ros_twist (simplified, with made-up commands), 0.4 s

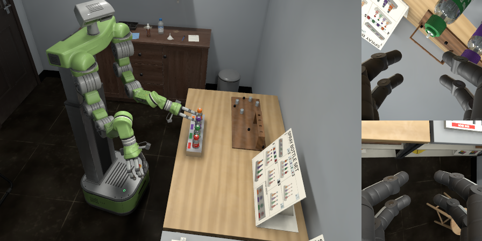R 517 -528 206, 39 -31 -87, 15 -91 38, 33, tips 18 -24 147, 18 24 147, -18 25 147, -18 -24 147. L 623 -20 177, 92 15 -35, -34 73 -59, 52, tips 18 34 147, 18 -34 146, -18 -34 147, -18 34 146. Base. Camera 950 -1288 1254, -23 73 -65, 95 32 2

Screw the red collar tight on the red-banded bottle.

right_twist: {linear: {x: 0.042, y: 0.120, z: 0.003}, angular: {x: -0.39, y: 0.48, z: 1.41}}
right_gripper: {position: 0.032}
right_thumb: {thumb_x: 0.000, thumb_y: 0.000, thumb_z: 0.000}
right_index: {index_x: 0.000, index_y: 0.000, index_z: 0.000}
right_middle: {middle_x: 0.000, middle_y: 0.000, middle_z: 0.000}
right_ring: {ring_x: 0.000, ring_y: 0.000, ring_z: 0.000}
left_twist: {linear: {x: -0.005, y: -0.043, z: -0.017}, angular: {x: 1.47, y: 0.21, z: -0.45}}
left_gripper: {position: 0.053}
left_thumb: {thumb_x: 0.000, thumb_y: 0.000, thumb_z: 0.000}
left_index: {index_x: 0.000, index_y: 0.000, index_z: 0.000}
left_middle: {middle_x: 0.000, middle_y: 0.000, middle_z: 0.000}
left_ring: {ring_x: 0.000, ring_y: 0.000, ring_z: 0.000}
cmd_vel: {linear: {x: 0.000, y: 0.000}, angular: {z: 0.000}}
